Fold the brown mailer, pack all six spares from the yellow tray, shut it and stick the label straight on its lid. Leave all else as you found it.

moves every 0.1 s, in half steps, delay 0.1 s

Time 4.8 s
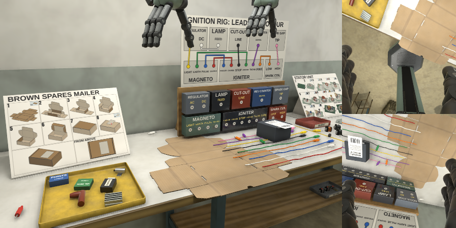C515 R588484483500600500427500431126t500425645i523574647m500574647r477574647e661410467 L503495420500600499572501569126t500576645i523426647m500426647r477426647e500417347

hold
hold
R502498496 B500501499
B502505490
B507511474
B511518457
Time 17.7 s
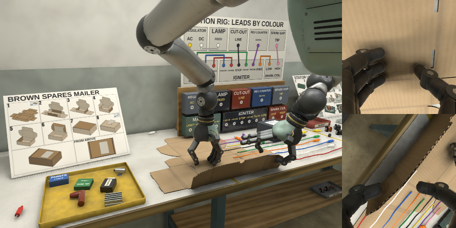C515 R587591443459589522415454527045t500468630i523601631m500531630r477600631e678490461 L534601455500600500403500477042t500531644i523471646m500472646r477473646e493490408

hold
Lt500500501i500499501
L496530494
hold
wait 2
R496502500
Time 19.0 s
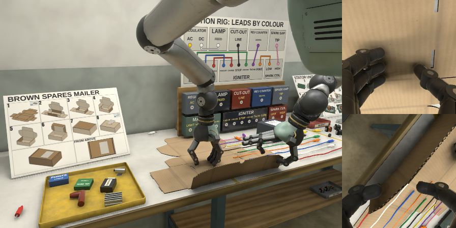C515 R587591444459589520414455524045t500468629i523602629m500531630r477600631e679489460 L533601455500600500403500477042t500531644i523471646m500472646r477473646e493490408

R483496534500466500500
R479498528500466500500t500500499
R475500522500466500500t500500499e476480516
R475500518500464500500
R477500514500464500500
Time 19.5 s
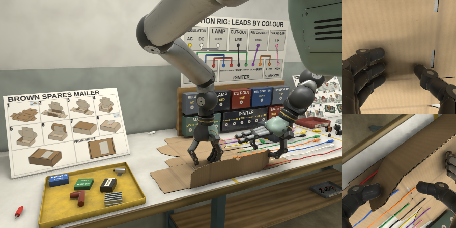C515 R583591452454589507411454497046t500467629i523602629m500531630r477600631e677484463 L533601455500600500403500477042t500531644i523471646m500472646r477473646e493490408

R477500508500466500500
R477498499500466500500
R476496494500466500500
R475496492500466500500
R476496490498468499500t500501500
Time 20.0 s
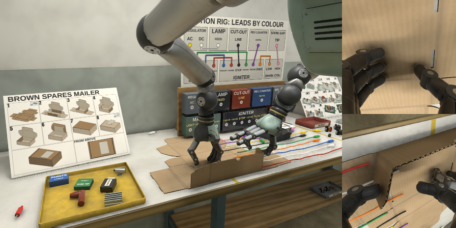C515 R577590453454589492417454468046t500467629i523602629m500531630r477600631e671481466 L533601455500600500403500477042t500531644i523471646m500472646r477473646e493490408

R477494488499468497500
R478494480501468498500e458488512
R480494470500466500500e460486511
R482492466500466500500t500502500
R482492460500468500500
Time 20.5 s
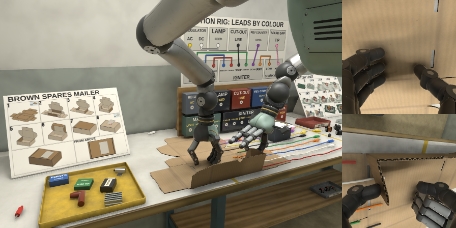C515 R572588448459589479430455444046t500467629i523602629m500531630r477600631e661478469 L533601455500600500403500477042t500531644i523471646m500472646r477473646e493490408

R483498447500468500500
R485504437498468499500
R491512435498472499500
R495514450500482500500
R498496504500502500500e497492501
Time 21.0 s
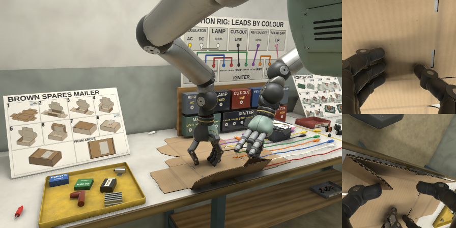C515 R569589433467589468450454427045t500468629i523602629m500531630r477600631e650479470 L533601455500600500403500477042t500531644i523471646m500472646r477473646e493490408

R498472560501520498500
R500458582502532496500t500500501
R503456575501534494500t500499500
R503460560501530492500
R500466546501524492500
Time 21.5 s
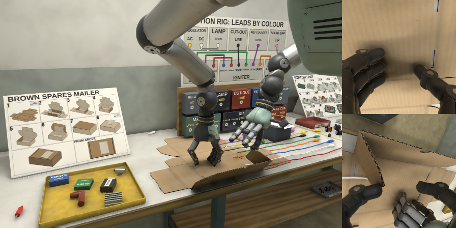C515 R569582445464590474437456436045t500468629i523602629m500531630r477600631e655473470 L533601455500600500403500477042t500531644i523471646m500472646r477473646e493490408

R498482525502514496500
hold
R499500502
hold
hold
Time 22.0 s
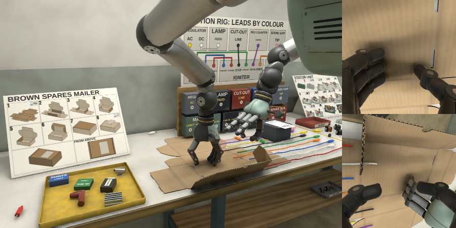C515 R569577451464591479428459443045t500467629i523602629m500531630r477601631e657470470 L533601455500600500403500477042t500531644i523471646m500472646r477473646e493490408

hold
R502508516500506496500
R505518535502510490500
R508530558504516486500e477502503
R512538575504520484500e468500504
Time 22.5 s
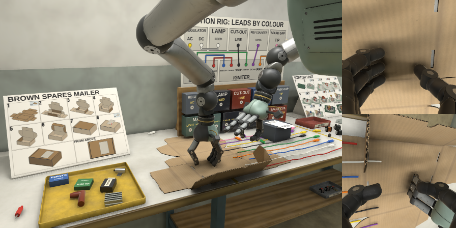C515 R570579455467592481425462446045t500467629i523602629m500531630r477601631e656471471 L533601455500600500403500477042t500531644i523471646m500472646r477473646e493490408

R514540584505522483500e466508503
R516540585506522481500
R516542585507524479500
R515542587508522482500
R514544584508522482500
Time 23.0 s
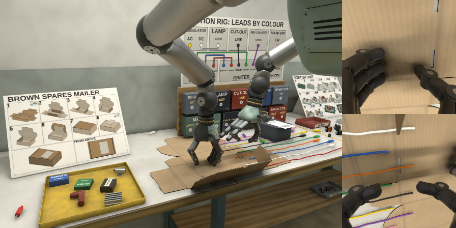C515 R574590477479597491411477461045t500467629i523602629m500531630r477601631e647473471 L533601455500600500403500477042t500531644i523471646m500472646r477473646e493490408

R512544573505520483500
R506542546505512489500
R502542520504506495500
R500536504
R500530500500500500500e484518496
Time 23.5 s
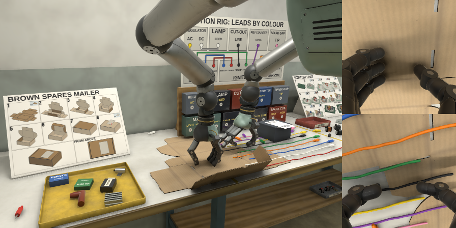C515 R577601493490599497404490474045t500467629i523602629m500531630r477601631e636481470 L533601455500600500403500477042t500531644i523471646m500472646r477473646e493490408

R498518499e488510497
Re494502498
hold
hold
R498502499t500499502
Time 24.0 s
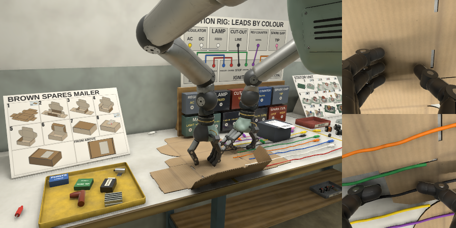C515 R577605493490600497404490474045t500468628i523602629m500531630r477601631e634483469 L533601455500600500403500477042t500531644i523471646m500472646r477473646e493490408

R496500498
R493500497
R489500495t500500502
R485500494
R483502493
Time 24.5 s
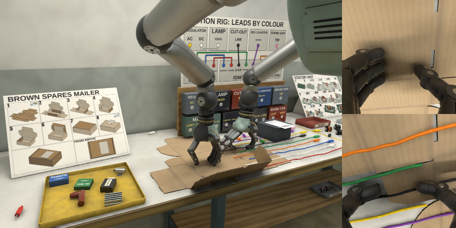C515 R576604492490600497404490474046t500467629i523602629m500531630r477601631e633483469 L533601455500600500403500477042t500531644i523471646m500472646r477473646e493490408

R485502494
R491502496
R491498496
R491492496t500502500
R491484496t500503499
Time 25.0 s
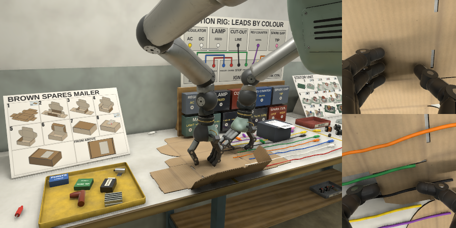C515 R574604492491600497404490474048t500465631i523602629m500531630r477601631e632483469 L533601455500600500403500477042t500531644i523471646m500472646r477473646e493490408

R491478496t500504498
R489476495t500505498
R487476495t500506497
R483476493
R482476492t500507497
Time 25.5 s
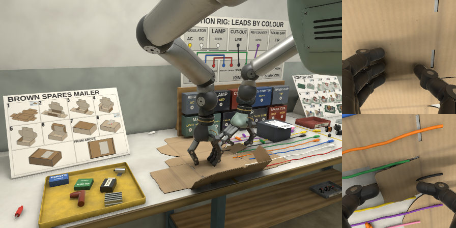C515 R573598491490600497404490474049t500464630i523602629m500531630r477601631e633480470 L533601455500600500403500477042t500531644i523471646m500472646r477473646e493490408

R478478491
R476480490t500507498
R474480489t500508498
R474484489t500508499
R478492491
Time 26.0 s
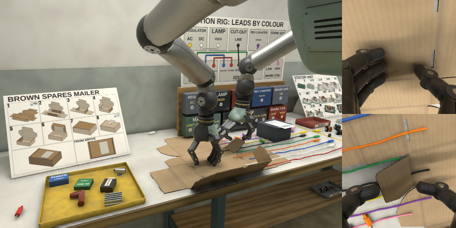C515 R570592490491600497404490474047t500466628i523602629m500531630r477601631e633476470 L533601455500600500403500477042t500531644i523471646m500472646r477473646e493490408

Rt500508500
Rt500507501
R488506497t500507501
hold
R488506497t500506501
R499502502499500508500t500506502
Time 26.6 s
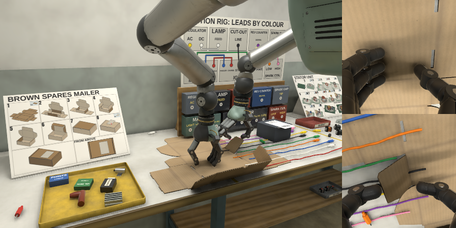C515 R570591490491600497404491474045t500468628i523602629m500531630r477601631e632475470 L534601455500600500403500477042t500531644i523471646m500472646r477473646e493490408

R514500508496500514500
R526518511496500516500e551506502
R529538513495500517500t500501500
R530550511495500517500t500496499
R524552510497500516500t500495499
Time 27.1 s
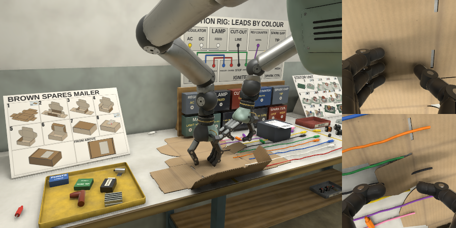C515 R574595492481598494405480475040t500473630i523602629m500531630r477601631e641478471 L533601455500600500403500477042t500531644i523471646m500472646r477473646e493490408

R498532499497500518500t500495499
R468504488496500520500
R452468480494500524500
R447442477492500529500
R437438475493500525500e519484502
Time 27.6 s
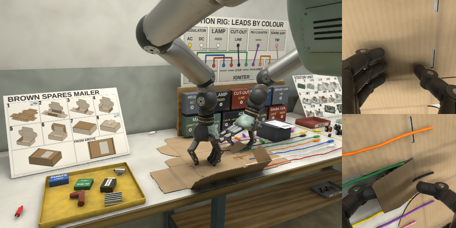C515 R571599490464593490411462476045t500468629i523602629m500531630r477601631e649484469 L533601455500600500403500477042t500531644i523471646m500472646r477473646e493490408

R423452467494500519500
R409488463
R411526464
R430544470t500501500
R457544484
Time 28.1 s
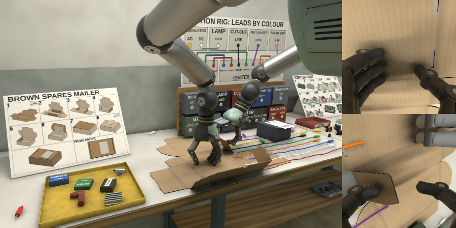C515 R551592482451586486417449478046t500467629i523602629m500531630r477601631e644486469 L533601455500600500403500477042t500531644i523471646m500472646r477473646e493490408

R483530493
hold
R504492502
R513476505
R530460515501500498500e530466511
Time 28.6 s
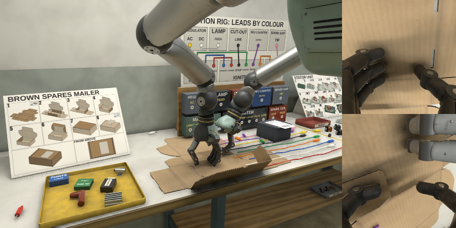C515 R546597479451586487417449478045t500468629i523602629m500531630r477601631e639490468 L533601455500600500403500477042t500531644i523471646m500472646r477473646e493490408

R548452520e543456512
R560456523501500498500
R565464521
R554476516499500497500
R538484512
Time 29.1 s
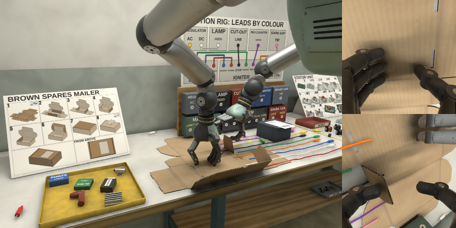C515 R559586484452587488416450477045t500468629i523602629m500531630r477601631e652480470 L533601455500600500403500477042t500531644i523471646m500472646r477473646e493490408

R519492506
hold
R497500501501500498500
hold
hold
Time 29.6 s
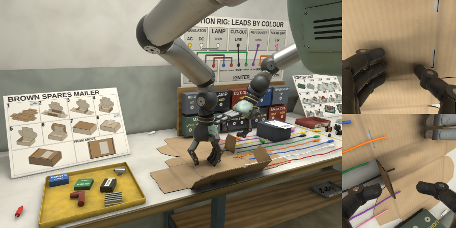C515 R564584486453587488416451477045t500468629i523602629m500531630r477601631e656478470 L533601455500600500403500477042t500531644i523471646m500472646r477473646e493490408

R515504496502496496500
R537506490502492490500
R559510484504488484500
R577514478506486481500e522476499
R586518478507486479500e522476499
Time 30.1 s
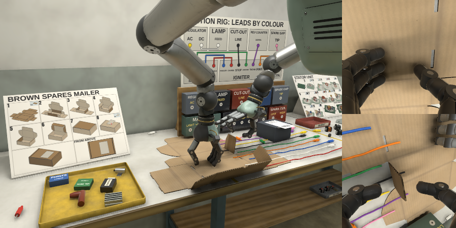C515 R572585484460591487414458472045t500468629i523602629m500531630r477601631e659476470 L533601455500600500403500477042t500531644i523471646m500472646r477473646e493490408

R586524478508488477500e521480496
R586530478508494475500e521496496
R583534479508496475500e527514492
R580538480508498477500e531528489
R570540484509500480500e524530489
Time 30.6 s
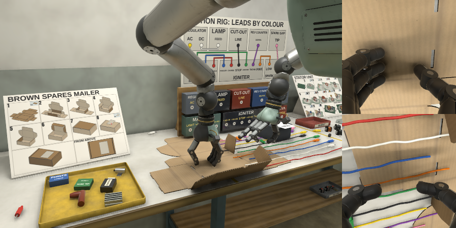C515 R597592478480598492410479462045t500468629i523602629m500531630r477601631e666474468 L533601455500600500403500477042t500531644i523471646m500472646r477473646e492490408

R544544488505500487500e508532492 L496528494
R517540496502500494500
R503536499 L496530494
R498530499501500498500
R498516499
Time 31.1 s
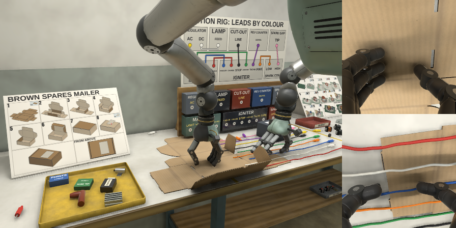C515 R607603476490599496409489461045t500468629i523602629m500531630r477601631e668481467 L533601455500600500403500477042t500531644i523471646m500472646r477473646e493490408

hold
hold
Rt500499501
R496500498
R493500497
R488500497
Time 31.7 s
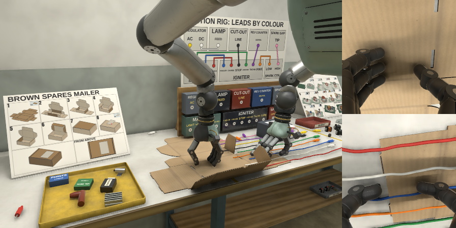C515 R607605476491599496409490461045t500468629i523602629m500531630r477601631e667482467 L533601455500600500403500477042t500531644i523471646m500472646r477473646e493490408

R484500496
R484500496
R487500495
R491500496
R493496497
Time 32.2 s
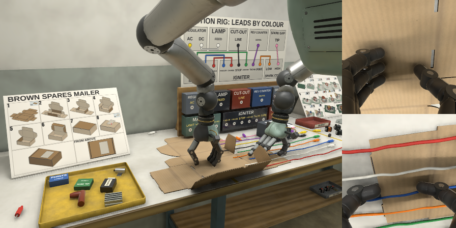C515 R605604475491599496408490461047t500466629i523602629m500531630r477601631e666483467 L533601455500600500403500478042t500531644i523471646m500472646r477473646e493490408

R493490497
R492482499t500502500
R490478498t500503499
R488476497t500504499
R486476496t500505499
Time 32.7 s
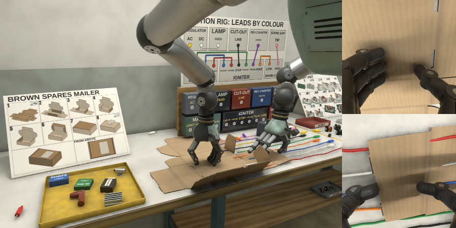C515 R604601474491599496408490461049t500464630i523602629m500531630r477601631e666481467 L533601455500600500403500478042t500531644i523471646m500472646r477473646e493490408

R484474496t500506498
R481474494t500507498
R479476493t500508497
R475478492e491486505
R475480492t500509498e484488506
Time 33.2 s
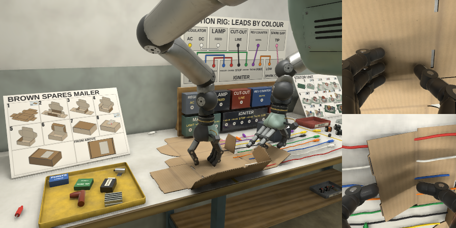C515 R602594473491600496408490461049t500464630i523602629m500531630r477601631e667478468 L533601455500600500403500478042t500531644i523471646m500472646r477473646e493490408

R473482491t500509498
R479490493
R484498496t500509499
Rt500509499
Rt500509500
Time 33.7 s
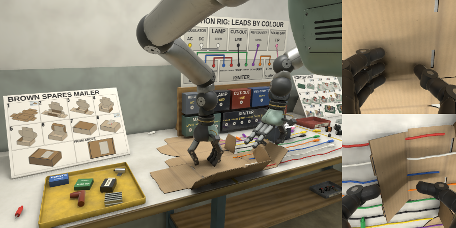C515 R599591472491600497408491461047t500466629i523602629m500531630r477601630e665475469 L533601455500600500403500477042t500531644i523471646m500472646r477473646e493490408

hold
R492504499498500504500
R505500504496500509500t500507501
R518502508495500513500
R528524512494500515500t500502501
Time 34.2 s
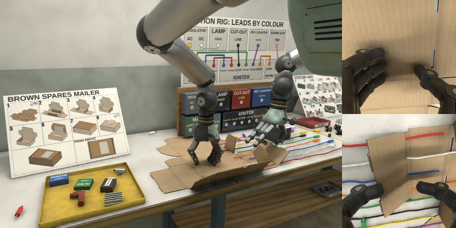C515 R600591473488599495409487461041t500472629i523602629m500531630r477601630e667475468 L533601455500600500403500477042t500531644i523471646m500472646r477473646e493490408

R533544514493500517500t500496500
R529554513493500517500t500494500
R515546506493500517500
R477518492491500520500
R445488481492500525500e503508497
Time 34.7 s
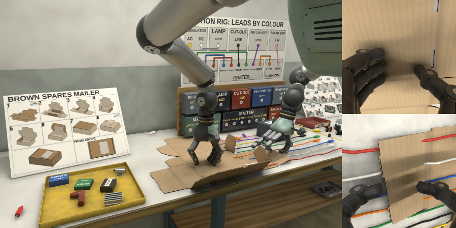C515 R606602475473596488412471463044t500469629i523602629m500531630r477601630e677482463 L533601455500600500403500478042t500531644i523471646m500472646r477473646e492490408

R433468474489500526500
R431456473491498522500t500500499
R437448473494494515500
R440444472497490507500
R443442469499482502500
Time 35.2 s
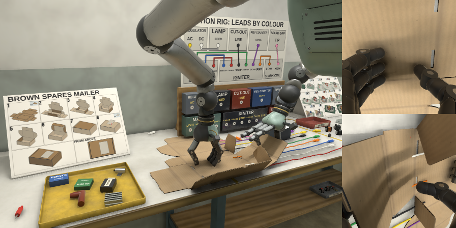C515 R590591468457588480420452463047t500466629i523602629m500531630r477601630e678482463 L533601455500600500403500478042t500531644i523471646m500472646r477473646e493490408

R444442468501476498500t500502499
R443450460499470497500t500502500e447472523
R446462459497470501500e443478521
R452476464496472505500t500503500
R465486474495478507500
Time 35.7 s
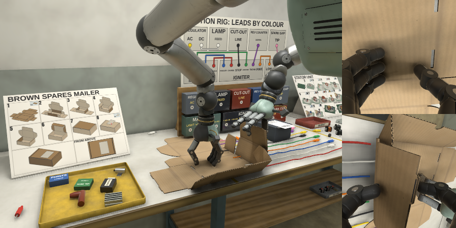C515 R576578458462587470432451446046t500466629i523602629m500531630r477602630e667476468 L533601455500600500403500478042t500531644i523471646m500472646r477473646e493490408

R481494488496488505500
R496494498500498500500
R509486510502508496500
R521476522505518493500
R539470532506524492500
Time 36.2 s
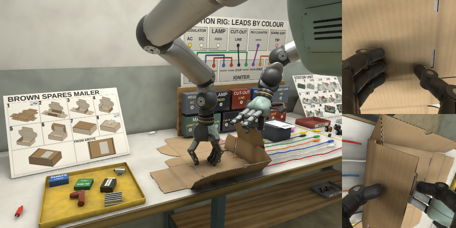C515 R574575457462587468434450444045t500468629i523602629m500531630r477602630e664474469 L533601455500600500403500478042t500531644i523471646m500472646r477473646e493490408

R554466541507528490500
R560464543507530490500
R553462538507526490500t500499500e548470484
R538466527505522489500e530470487
R522474516503516493500
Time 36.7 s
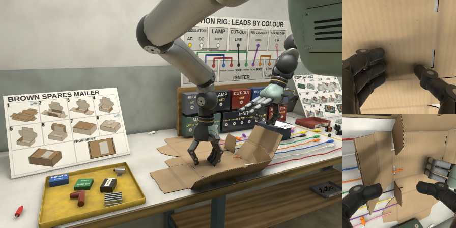C515 R588565467464592483418460460045t500468629i523602629m500531630r477602630e679468464 L533601455500600500403500478042t500531644i523471646m500472646r477473646e493490408

R508486506
R501494503
R498500499499500497500
hold
hold
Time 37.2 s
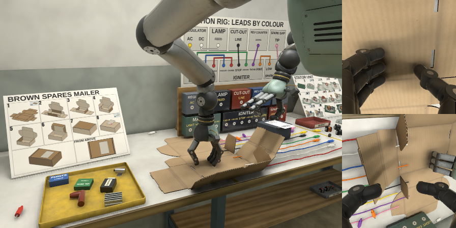C515 R591562469466593485415463464045t500468629i523602629m500531630r477602630e682465463 L533601455500600500403500478042t500531644i523471646m500472646r477473646e492491408

L497496497
L499484493
L501452492503496499500m500499500r500498500
L503422484503490497500
L500516496500502500500
